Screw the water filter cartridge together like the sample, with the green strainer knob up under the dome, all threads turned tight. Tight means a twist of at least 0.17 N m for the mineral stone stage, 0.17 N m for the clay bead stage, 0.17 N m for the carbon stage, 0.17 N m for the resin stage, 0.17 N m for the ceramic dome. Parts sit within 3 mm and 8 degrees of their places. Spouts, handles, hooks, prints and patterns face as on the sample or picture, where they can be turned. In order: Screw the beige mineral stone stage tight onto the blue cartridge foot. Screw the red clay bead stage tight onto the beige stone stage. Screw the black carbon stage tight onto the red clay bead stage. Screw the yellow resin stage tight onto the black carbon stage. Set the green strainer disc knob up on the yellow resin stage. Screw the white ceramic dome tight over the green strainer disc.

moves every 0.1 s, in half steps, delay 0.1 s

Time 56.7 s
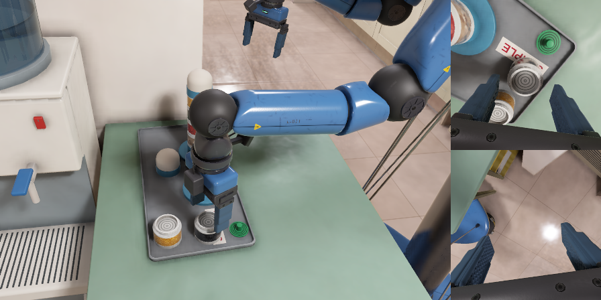C539 R532619513491600498418494557094e615579503 L499641371500600500559500419071e577578389

L498540501
L500542500
L500534500
L500520500500500500460
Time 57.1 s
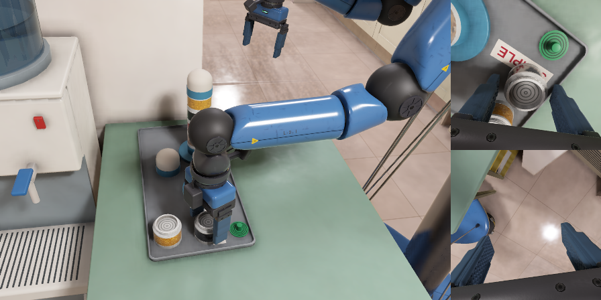C539 R532619513491600498418494557094e615579503 L499649371501600500559500419071e576578389

L500508500500500500460
L500502500499500503460
L500500500499500503460
L503500501500500500460
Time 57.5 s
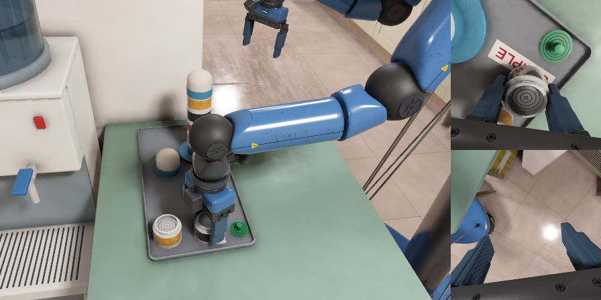C539 R532619513491600498418494557094e615579503 L499651371500600500559500419055e575578389

L503500501502500499490
L500498500500496500490
L500484500500476500490
L500464500500452500500
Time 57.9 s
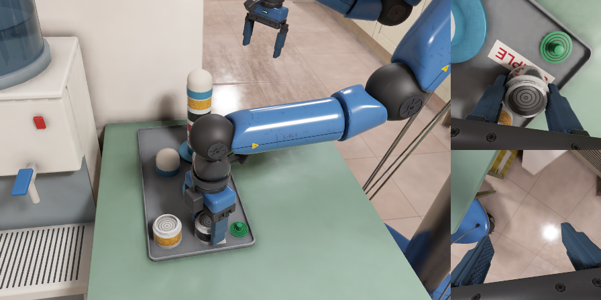C539 R532619513491600498418494557094e615579503 L499650371500600500565500424054e576578389

L500436500500430500500
L500412500500412500500
L501400504500406500500
L500400514502404499500
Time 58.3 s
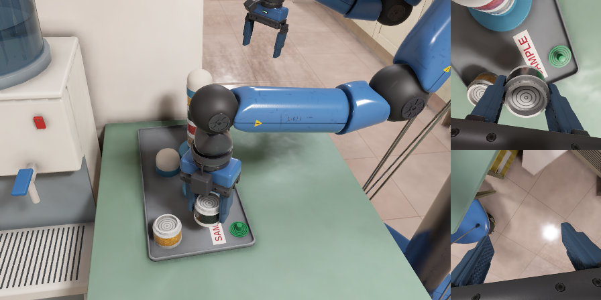C539 R532619513491600498418494557094e615579503 L499632371499600500597501477054e577579390

L496422545502404499500
L494450578501404497500
L491476596499404498500
L490492599500406500500
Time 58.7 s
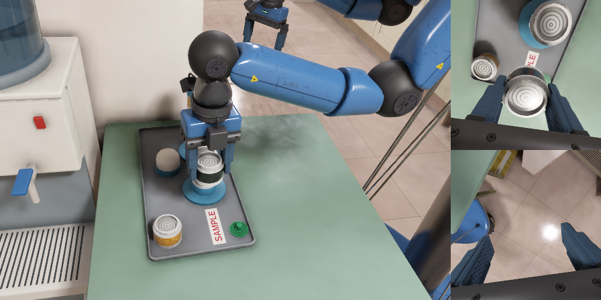C539 R532619513491600498418494557094e615579503 L498620383500600500592500540054e575578392

L493502585501406502500
L495508565501406502500
L497512540503420501500
L499512520502440499500
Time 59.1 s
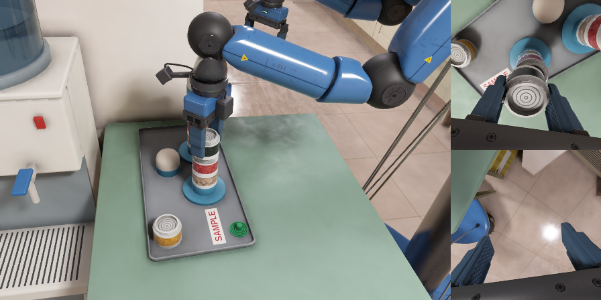C539 R532619513491600498418494557094e614579503 L496621401500600500544500590054e575578398

L500508507500468500500
hold
hold
L500498500500500500500
hold
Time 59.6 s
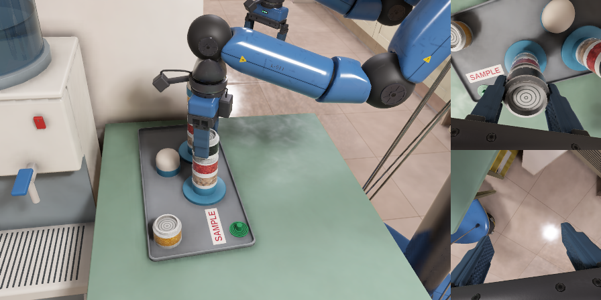C539 R532619513491600498418494557094e615579503 L496623402500600500524500597054e575578399

L502500499
L503502498
L502506499
L500508500
L500510500
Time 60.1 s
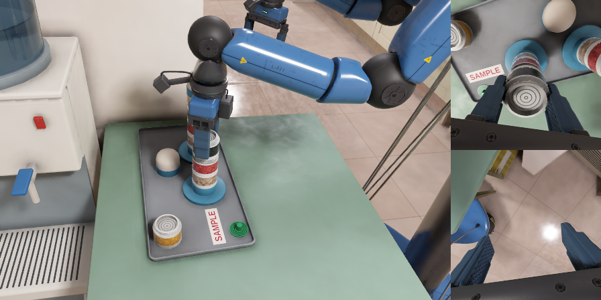C539 R532619513491600498418494557094e615579503 L496624402500600500524500597054e575578399

L502508499500504500500
L502504499500532500500
L500506500500564500500
L500506500500590500500
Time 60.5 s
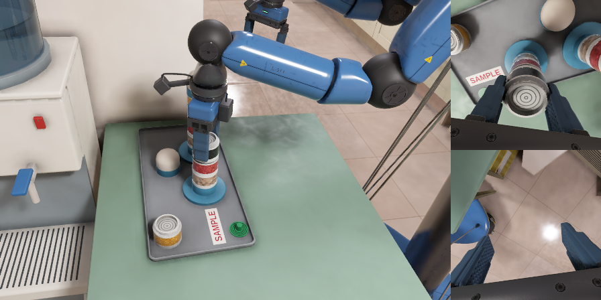C539 R533619513491600498418494557094e615578503 L496625402500600500541500591054e575578399

L500506500500608500500
L500504500500616500500
L501504502500616500500
L503504501500616500500
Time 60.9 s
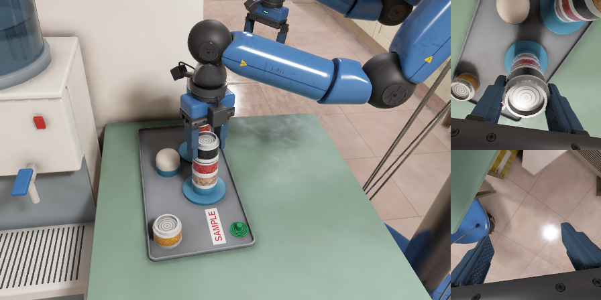C539 R533619513491600498418494557094e615579503 L496625402500600500590500544054e575578399

L503504501500618500500
L503504501501618497500
L503504501501616497500
L503504501500616500500
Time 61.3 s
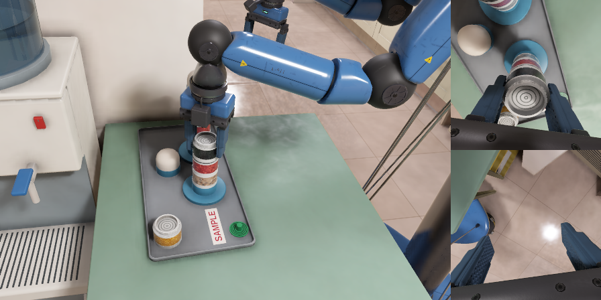C539 R532619513491600498418494557094e615579503 L496625402500600500591500458054e575578399

L503504501500618500500
L503504501499618498500
L503504501499616498500
L504504499499616498500
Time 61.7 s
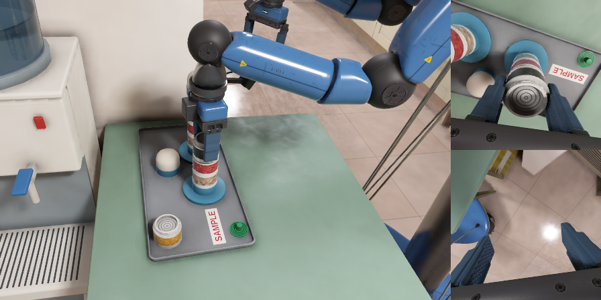C539 R532619513491600498418494557094e615579503 L496625402499600500513500401054e575578399

L504504499499616498500
L504504499499616498500
L503504498499618498500
L503504498499616498500
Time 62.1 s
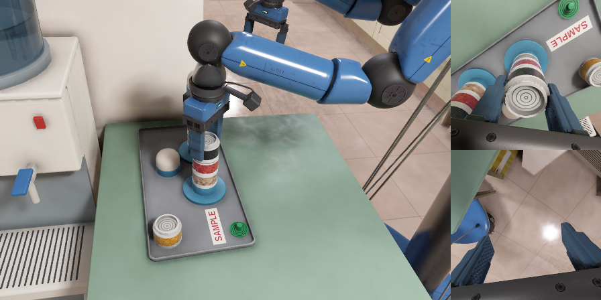C539 R532619513491600498418494557094e615579503 L496625402500600500432500427054e575578399

L503502498500616500500
L503502498500618500500
L503502498497618499500
L502502499498616501500
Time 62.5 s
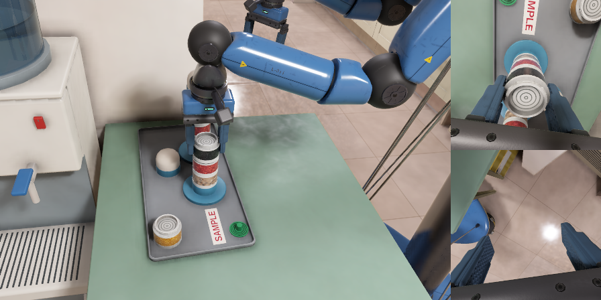C539 R532619513491600498418494557094e615579503 L496625402500600501400500507054e575578399

L502502499500614500500
L502502499500614500500
L500502500500612500500
L500502500500596500500
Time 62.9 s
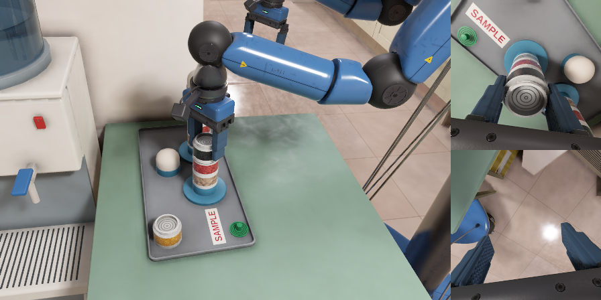C539 R532619513491600498418494557094e615579503 L497625402500600500434500575054e575578399

L500502500500574500500
L500502500500542500500
hold
hold
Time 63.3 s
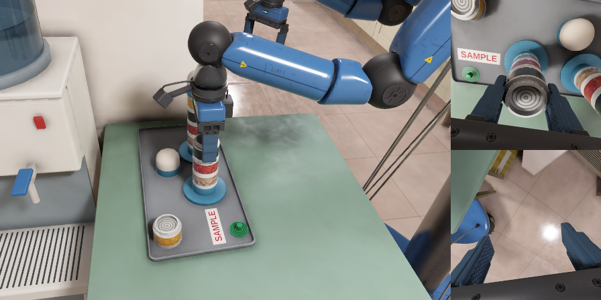C539 R532619513491600498418494557094e615579503 L497626402500600500484500599054e575578399

hold
L500502500500500500512
hold
hold
hold
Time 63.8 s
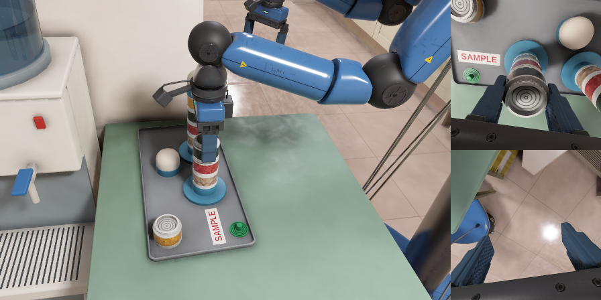C539 R532619513491600498418494557094e615579503 L497626402500600500485500599054e575578399

hold
hold
L500498500501482502500
L500498500501452502500
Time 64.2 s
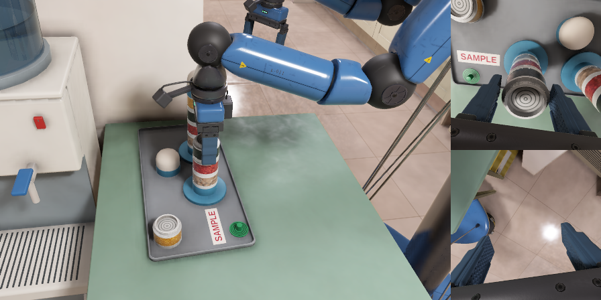C539 R532619513491600498418494557094e615579503 L496626402500600500483500599066e576578399

L500500500500426500500
L500500500500408500500
L500498500500398500500
L500498500500396500500
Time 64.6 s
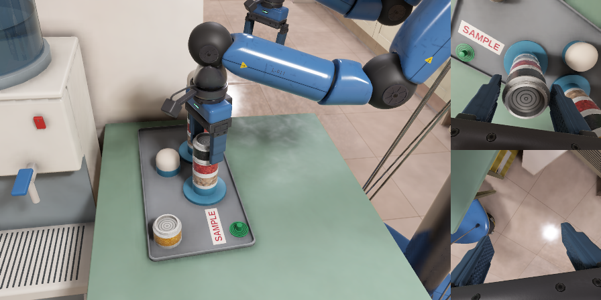C539 R532619513491600498418494557094e615579503 L496626402500600500437500578066e576578399

L500500500500394500500
L500500500500394500500
L500498500500394500500
L500498500500396500500
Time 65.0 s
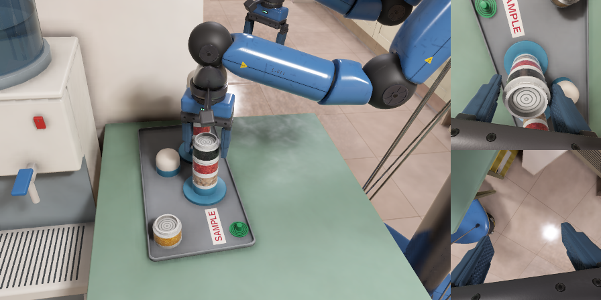C539 R532619513491600498418494557094e615579503 L496626402500600500400500498066e576578399

L500498500500396500500
L500500500500396500500
L500500500500396500500
L502498499500396500500
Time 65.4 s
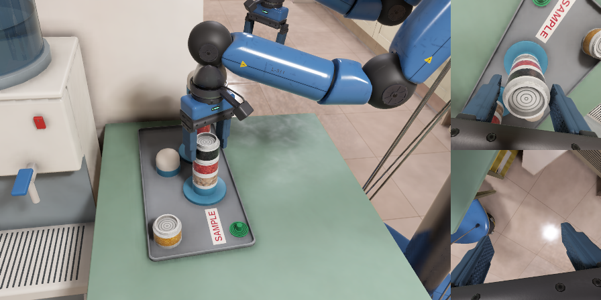C539 R532619513491600498418494557094e615579503 L496626402500600500425500434066e575578399

L502498499500394500500
L500500500500394500500
L500500500500396500500
L500498500501396502500
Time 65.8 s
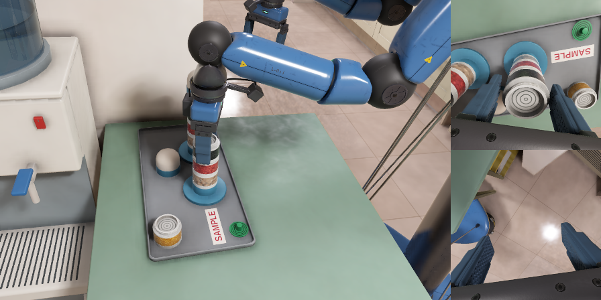C539 R532619513491600498418494557094e615579503 L496626402500600499496499400066e575578399

L500498500501396502500
L500500500502396499500
L500500500502402499500
L502498499500414500500
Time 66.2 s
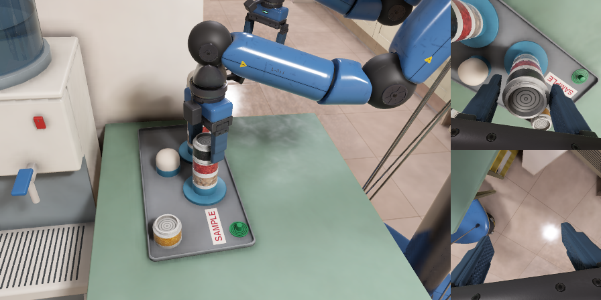C539 R532619513491600498418494557094e615579503 L496626402500600500576500434066e575578399

L503498501500440500500
L501500502500474500500
hold
hold
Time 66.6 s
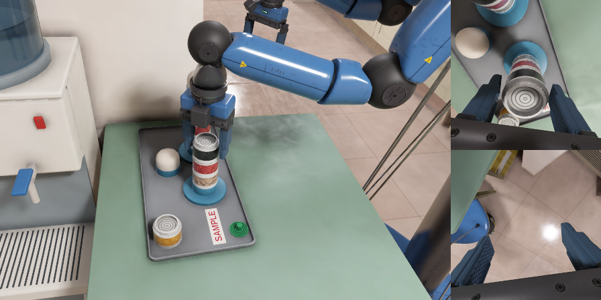C539 R532619513491600498418494557094e615579503 L496625402500600500594500465066e575578399

L500498500500500500460
L500498500500500500460
L500500500500500500460
hold
L502500499500500500460
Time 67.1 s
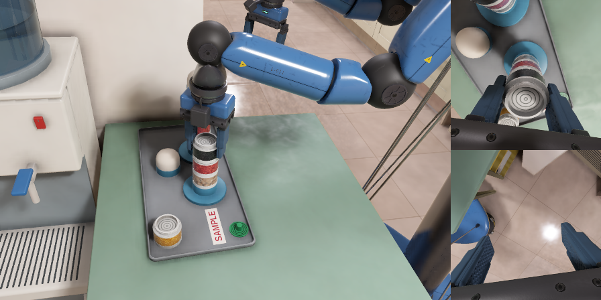C539 R532619513491600498418494557094e615579503 L496625402500600500594500466054e575578399

L500500500500500500490
L500500500500516500490
L500500500500544500490
L500502500500570500500
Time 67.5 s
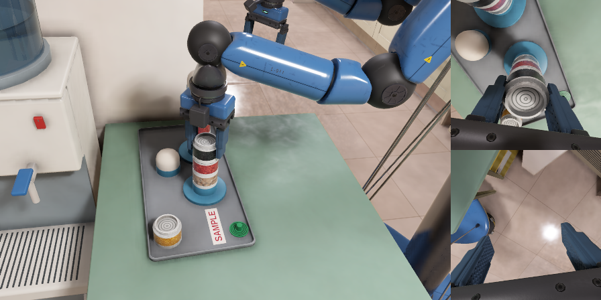C539 R532619513491600498418494557094e615579503 L496625402500600500590500456054e575578399

L500504500500588500500
L500506500500598500500
L500506500500602500500
L500508500500604500500
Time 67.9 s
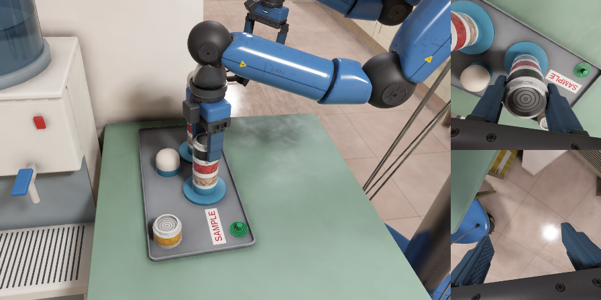C539 R533619513491600498418494557094e615578503 L496625402500600500542500409054e575578399

L500510500500604500500
L500512500500602500500
L500512500500602500500
L500514500500604500500
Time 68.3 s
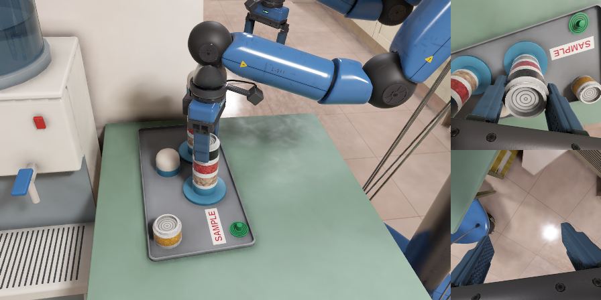C539 R533619513491600498418494557094e615578503 L496626402500600500465500406054e575578399

L500516500500604500500
L500518500500602500500
L501518502502602499500
L501520502502604499500
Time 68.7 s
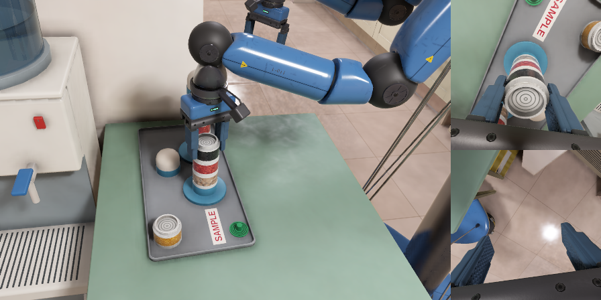C539 R533619513491600498418494557094e615578503 L496626402500600500409500459054e575578399

L501522502500602500500
L501522502500596500500
L501522502502588499500
L501522502502574499500
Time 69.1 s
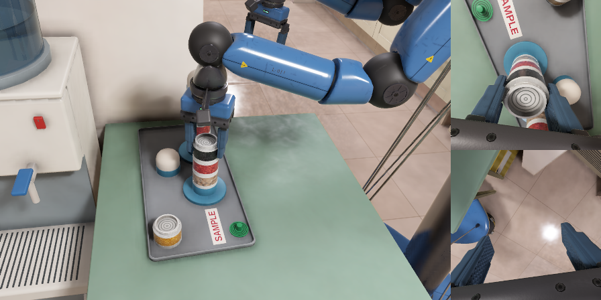C539 R533619513491600498418494557094e615578503 L496626402499600500405500532054e575578399

L501522502500558500500
L503522501500540500500
L502522499499520498500
hold
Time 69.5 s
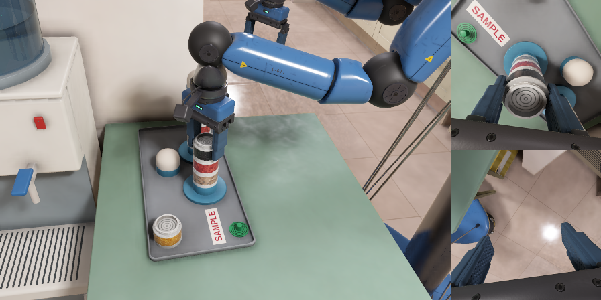C539 R533619513491600498418494557094e615579503 L496626403500600500423500564054e575578399

hold
L501512497500504500500
L501504497500504500517
L501502497
